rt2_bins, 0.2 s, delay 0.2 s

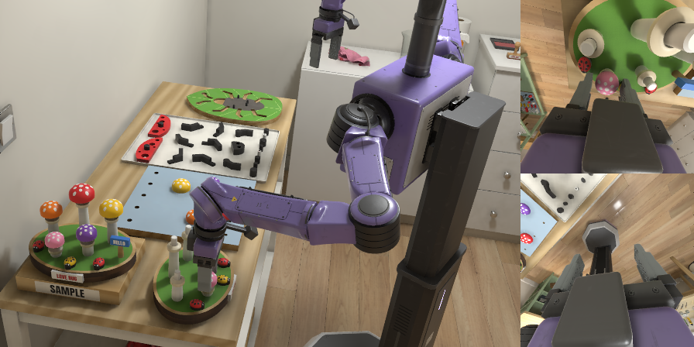R 396 -150 359, 0 0 -100, 0 -100 0, 94. L 203 562 79, 0 0 -100, 49 -87 0, 52. Camera -463 1342 983, 49 -70 -52, -79 -61 8

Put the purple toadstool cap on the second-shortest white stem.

0 128 128 128 128 128 128 0 140 114 142 128 128 128 114
